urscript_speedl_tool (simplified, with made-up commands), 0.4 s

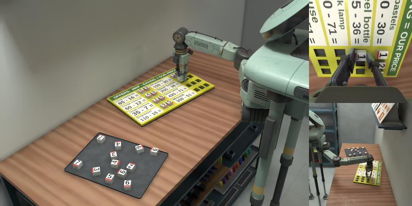R 110 975 1657, 0 100 0, -64 0 77, 30. Base. Camera 1025, -2 57 82, 100 4 0

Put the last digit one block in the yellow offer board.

speedl(in_tool([0.000, 0.001, 0.020, 0.00, 0.00, 0.00]), a=5)
rq_move(202)
set_base([0.000, 0.000, 0.000])
